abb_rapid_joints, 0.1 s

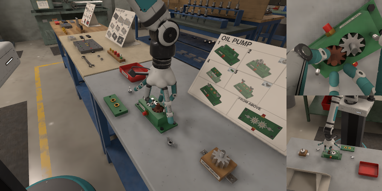R joints -1 43 98 0 38 -12, 623 14 77, 0 0 -100, 97 23 0, 32, tips 0 -24 147, 110 -36 132, 14 19 146, -14 19 146, -113 -37 129. Torso joints 750. Base. Camera 422 -411 432, 26 78 -57, 95 -31 0
MoveAbsJ [-1.4,43.3,98.4,-0.1,37.8,-11.8], vmax, fine, tool0;
g_MoveTo 32.2;
Set_thumb [0.0,-24.2,146.9];
Set_index [110.1,-35.7,131.7];
Set_middle [14.1,19.4,146.3];
Set_ring [-14.4,19.4,146.4];
Set_little [-113.2,-36.9,128.8];
Set_torso [750.3];
Set_base [0.0,0.0,0.0];

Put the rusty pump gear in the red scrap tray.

MoveAbsJ [-1.3,44.7,98.3,-0.1,36.4,-11.9], vmax, fine, tool0;
g_MoveTo 24.4;
Set_thumb [0.0,-18.2,145.9];
Set_index [113.7,-36.7,128.1];
Set_middle [12.1,16.4,146.3];
Set_ring [-11.4,16.4,146.4];
Set_little [-113.5,-36.6,128.3];
Set_base [-0.1,0.1,0.0];
